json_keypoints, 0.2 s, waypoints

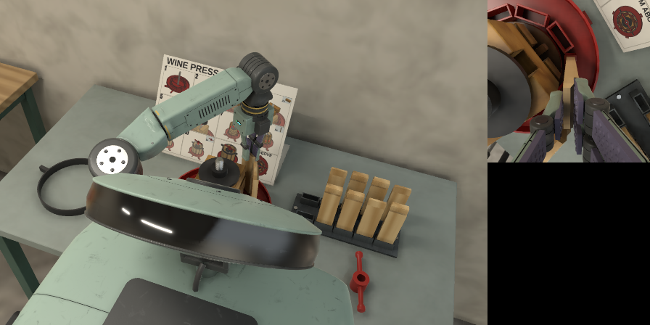R 691 95 227, -1 1 -100, 80 -59 -1, 8. Base. Camera -132 -113 1068, 67 18 -72, 32 -95 6
{"arm": {"points": [692.1, 93.8, 347.0, 679.9, 103.4, 227.2, 702.4, 86.7, 226.8]}, "base": [0.0, 0.0, 0.000]}

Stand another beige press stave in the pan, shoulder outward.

{"arm": {"points": [692.3, 93.9, 345.4, 674.9, 107.6, 225.7, 707.9, 82.8, 225.2]}, "base": [-0.2, 0.0, 0.000]}
